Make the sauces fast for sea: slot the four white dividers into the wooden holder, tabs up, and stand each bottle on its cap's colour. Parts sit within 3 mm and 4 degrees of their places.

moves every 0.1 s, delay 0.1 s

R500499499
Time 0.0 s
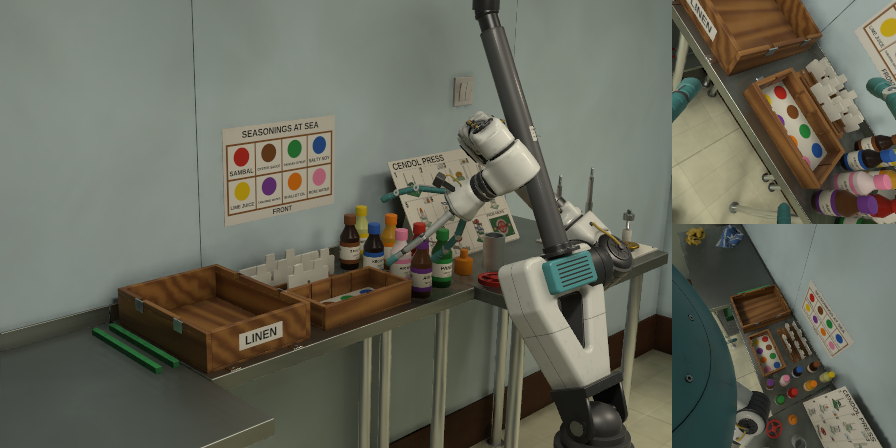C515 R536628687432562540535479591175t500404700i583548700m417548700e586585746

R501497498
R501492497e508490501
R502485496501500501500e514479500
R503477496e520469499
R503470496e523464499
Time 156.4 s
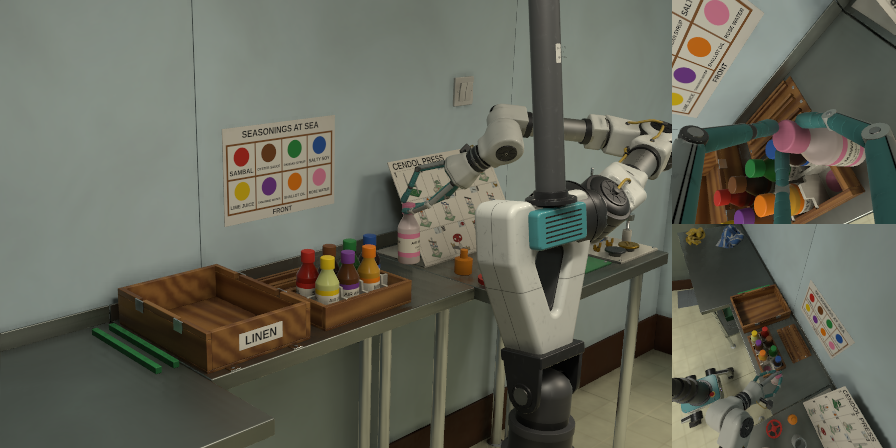C515 R541625754430560539553580471024t500487700i520509701m480509701e679584737

R477479467500486501500
R480484471500488501500e490490503
R484493476500490500500
R487499481500492500500
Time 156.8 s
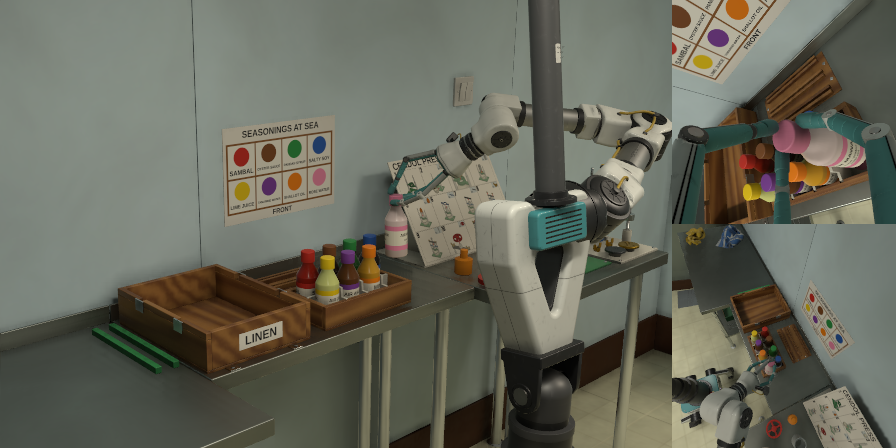C515 R533618742424559527556580480024t500487700i520509701m480509701e675579739

R492506487
R495509492500497501500
R498508495
hold
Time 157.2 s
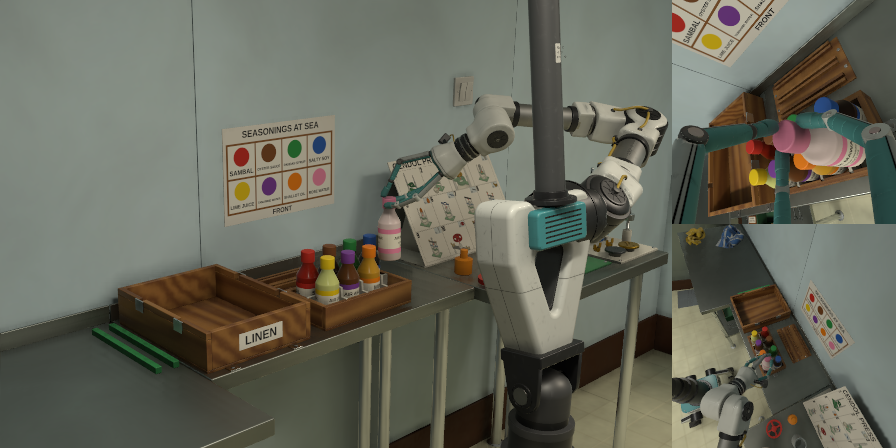C515 R531621739423559523557581483024t500487700i520509701m480509701e673579740

hold
hold
hold
hold
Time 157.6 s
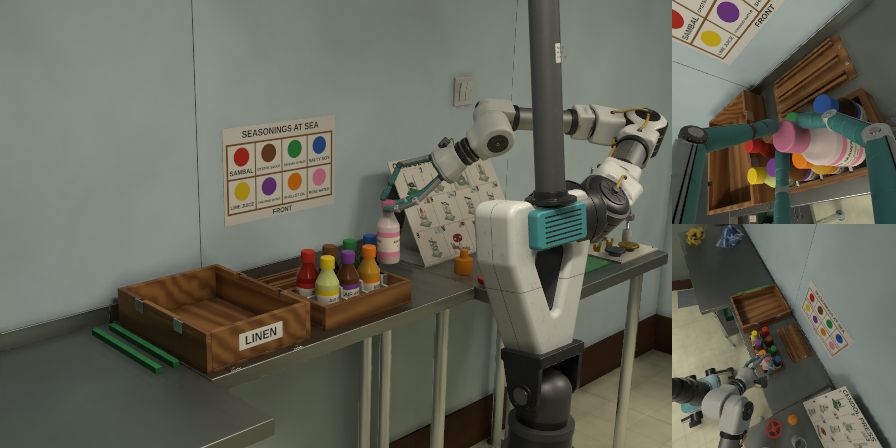C515 R531621739423559523556581483024t500487700i520509701m480509701e673580740

R500503499501500500500
R500508500
R501516500
R501523499
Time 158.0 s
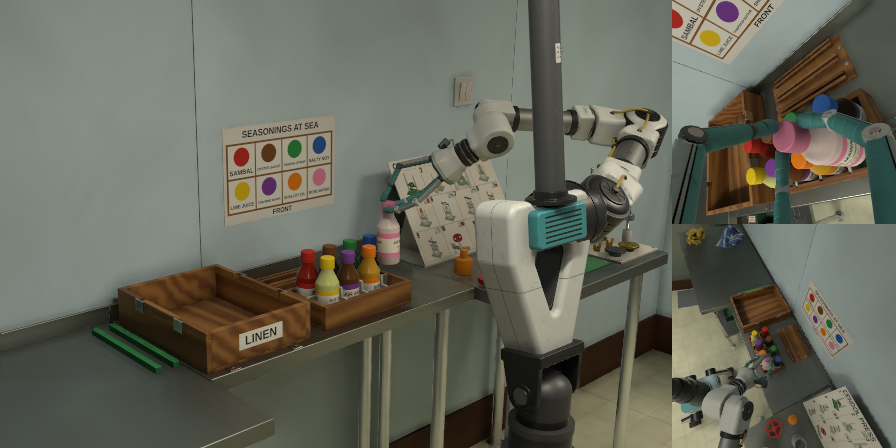C515 R531624740423559523556581483024t500487700i520509701m480509701e673581740

R500530499
R500535498e502512502
R500536498e501510502
R500534498e502509502
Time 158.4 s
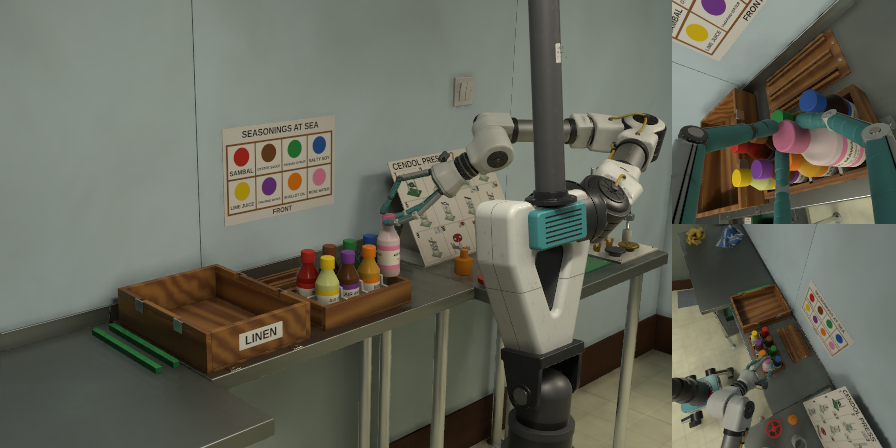C515 R531634740422559523556581483024t500487700i520509701m480509701e673584741

R500529498
R500524498
R500519498
R500514498
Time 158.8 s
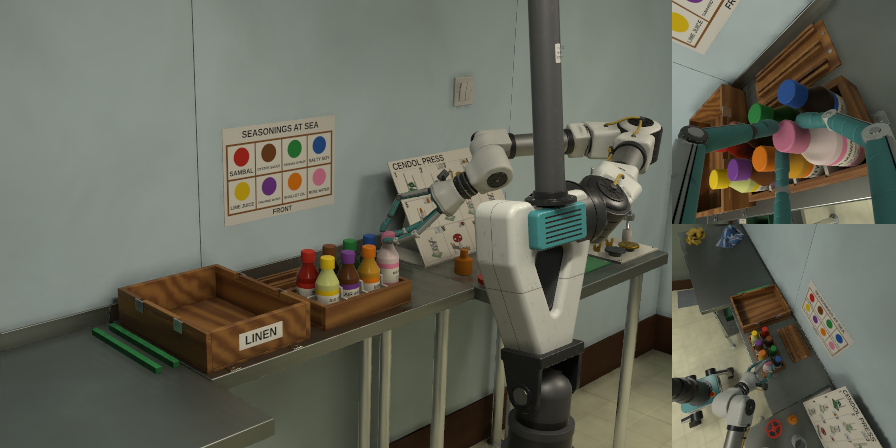C515 R531643740422559523556581483024t500487700i520509701m480509701e672586742

hold
R500503498
hold
hold
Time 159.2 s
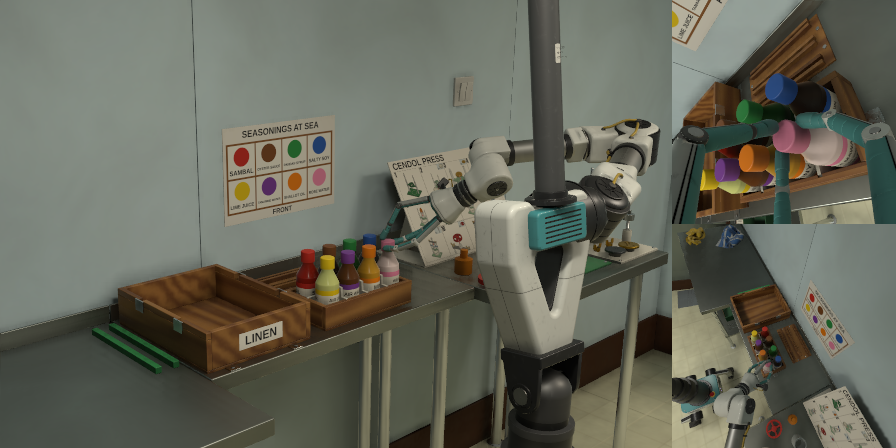C515 R531645740422559523556581483024t500487700i520509701m480509701e672586743

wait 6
R499498498
R499496498
R498495498
R498496498
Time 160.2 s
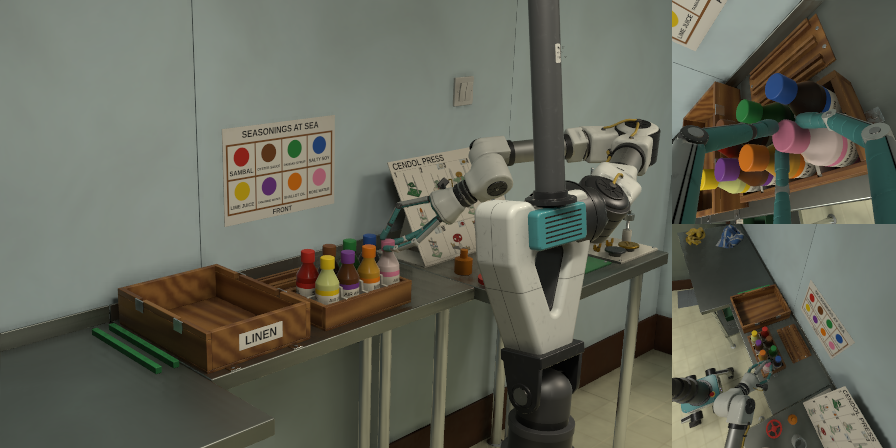C515 R531645740423559523556581483024t500487700i520509701m480509701e672586743

R498499498
R499501498
R499502498
hold
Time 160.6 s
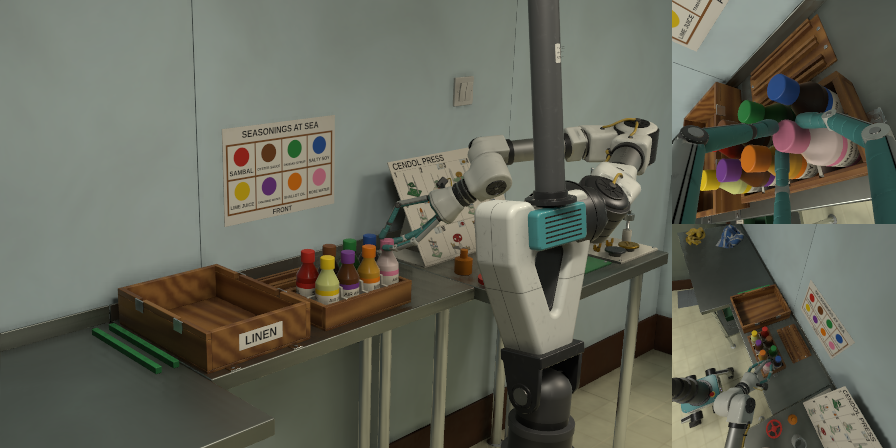C515 R530645740423559523556581483024t500487700i520509701m480509701e671586743

hold
hold
R500499498t500489500i513507500m487507500
Rt500491499i512507500m488507500
Rt500492498i512507500m488507500
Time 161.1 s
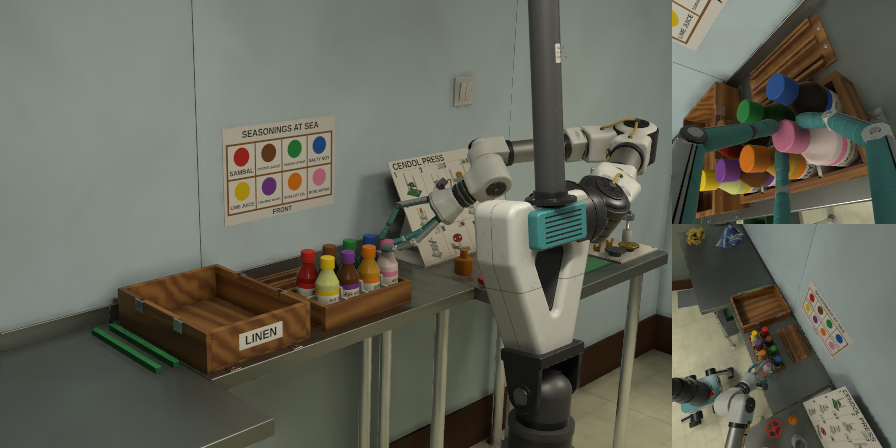C515 R530645740422559523556581483034t500482700i523511701m477511701e671586743

Rt500489499i509506499m491506499
Rt500486500i502503499m498503499
Rt500488501i499501499m501501499
hold
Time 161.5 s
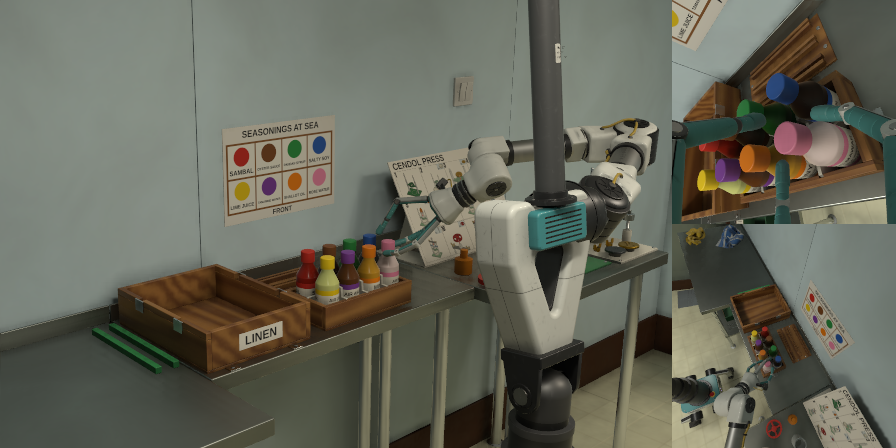C515 R530645740423559523556581483060t500465699i533518700m467518700e671586743

Ri498500500
Rm501500500
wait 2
R500494498t500495500i504502500m496502500
R500488498
R500479498
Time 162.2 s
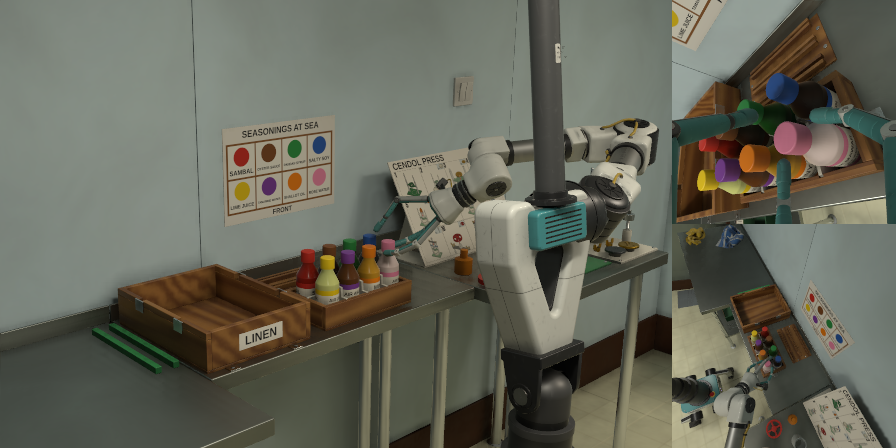C515 R530644740423559523556581483066t500460699i534519700m466519700e671586743

R500471498t500499500m499501500e508495495
R501461498e509492493
R504454497e512491491
R509449495
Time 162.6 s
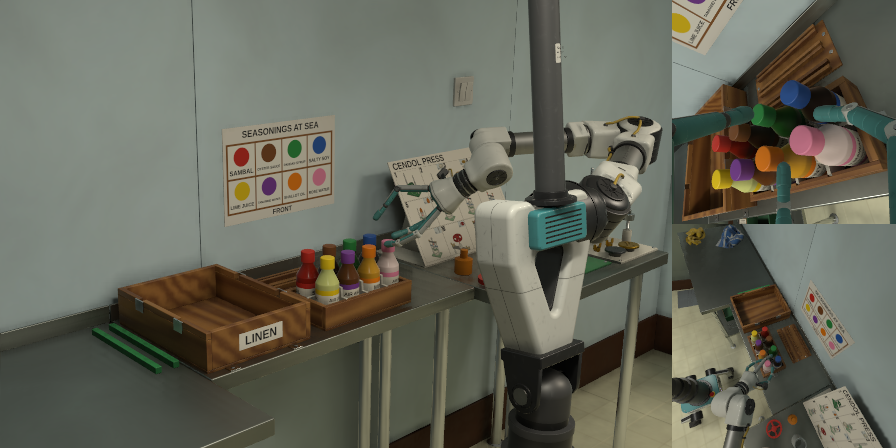C515 R531634740423559523556581483068t500459699i535520700m465520700e673583741

R516448493
R524454490
R530462489
R532472488
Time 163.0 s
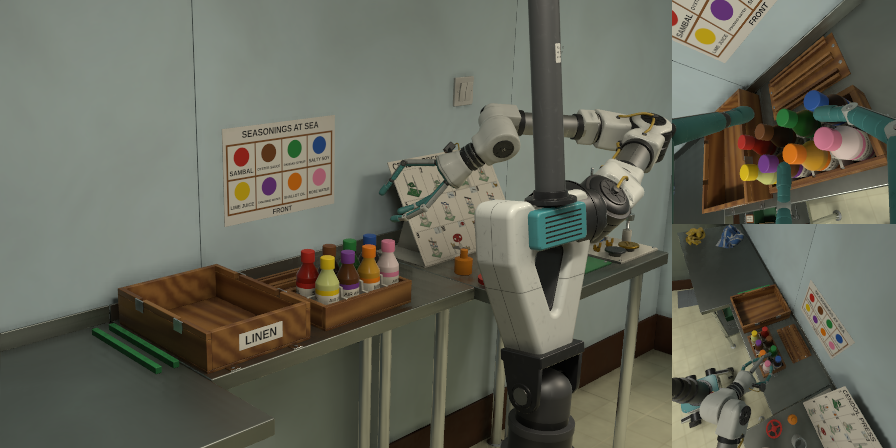C515 R536620738423559523556581483068t500459699i535520700m465520700e680584737

R530479489
R525485490
R518489493
R511493495
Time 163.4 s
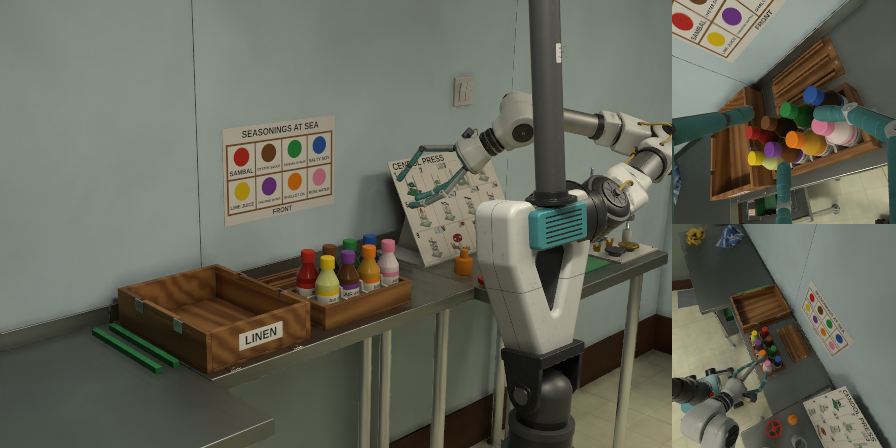C515 R546614735422559523556581483068t500459699i535520700m465520700e687589733

hold
hold
hold
hold
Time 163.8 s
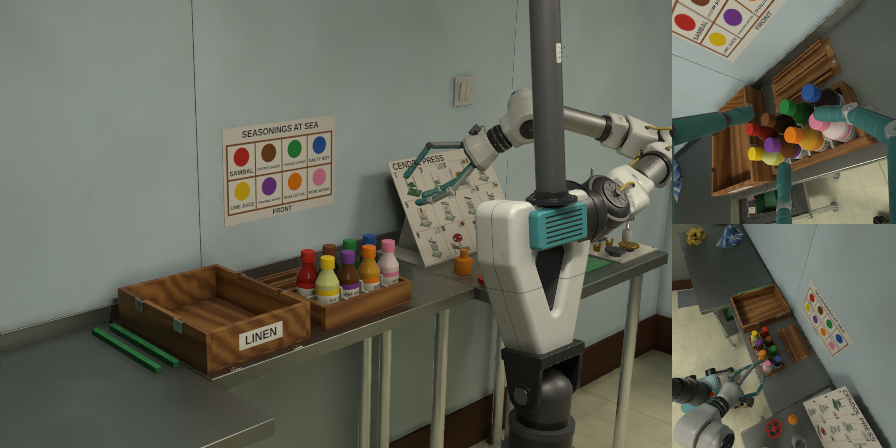C515 R547613734422559523556581483068t500459699i535520700m465520700e688590732

hold
hold
hold
hold
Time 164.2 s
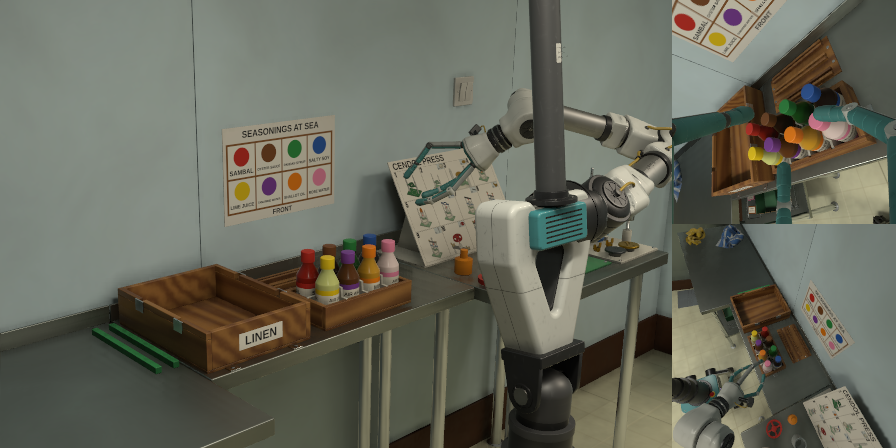C515 R547613734423559523556581483068t500459699i535520700m465520700e688590732

hold
hold
hold
hold
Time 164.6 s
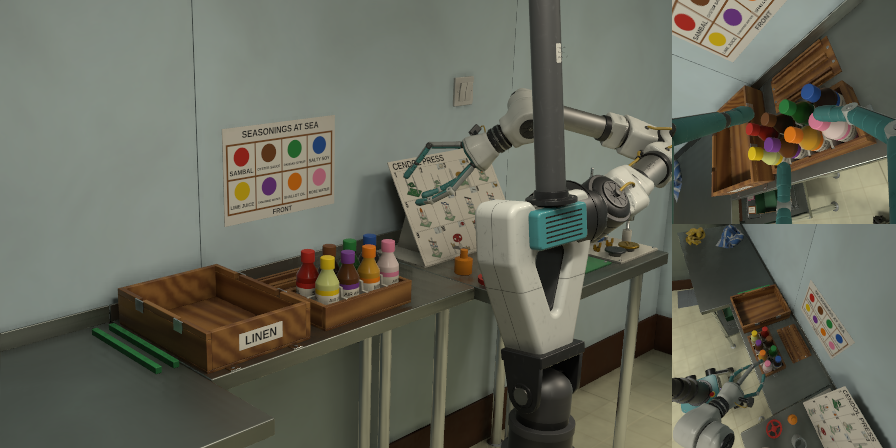C515 R547613734423559523556581483068t500459699i535520700m465520700e688590732

done
